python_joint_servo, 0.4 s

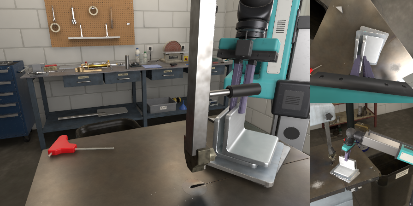R joints -93 104 236 -2 -92 12, 21 790 1126, 3 21 -98, -99 16 0, 11. Torso joints 692. Camera -24 1331 1311, 43 -84 -32, -89 -45 -1
arm.servo_j([-1.622, 1.806, 0.236, -0.042, -1.599, 0.202])
arm.gripper.move(0.011)
torso.move(0.692)

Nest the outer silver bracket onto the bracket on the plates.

arm.servo_j([-1.621, 1.842, 0.243, -0.040, -1.634, 0.200])
arm.gripper.move(0.026)
